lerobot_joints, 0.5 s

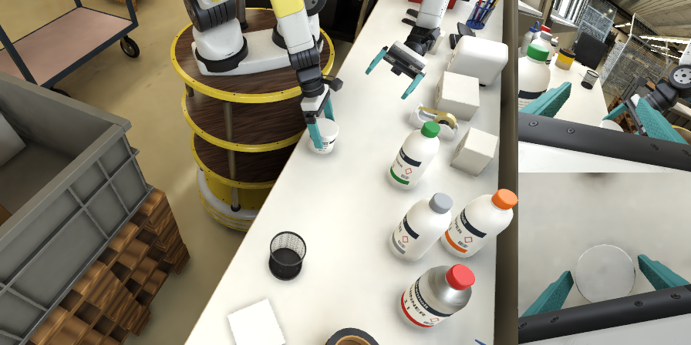R joints -9 42 28 142 47 -27 113, 408 98 66, 26 27 -93, 73 -69 0, 110. L joints 55 39 -5 129 64 86 20, 422 260 223, 55 -83 -7, -79 -55 27, 110. Camera 1025 -338 773, -58 21 -78, 33 94 1
{"right_j1.pos": -8.9, "right_j2.pos": 42.4, "right_j3.pos": 27.6, "right_j4.pos": 142.0, "right_j5.pos": 46.5, "right_j6.pos": -26.5, "right_j7.pos": 113.1, "right_grip.pos": 100, "left_j1.pos": 55.4, "left_j2.pos": 38.8, "left_j3.pos": -5.0, "left_j4.pos": 129.2, "left_j5.pos": 64.1, "left_j6.pos": 86.4, "left_j7.pos": 19.8, "left_grip.pos": 100}

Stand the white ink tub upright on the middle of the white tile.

{"right_j1.pos": -9.0, "right_j2.pos": 42.4, "right_j3.pos": 27.5, "right_j4.pos": 141.9, "right_j5.pos": 46.7, "right_j6.pos": -26.4, "right_j7.pos": 113.0, "right_grip.pos": 74, "left_j1.pos": 55.3, "left_j2.pos": 38.9, "left_j3.pos": -5.0, "left_j4.pos": 129.2, "left_j5.pos": 64.1, "left_j6.pos": 86.4, "left_j7.pos": 19.8, "left_grip.pos": 100}
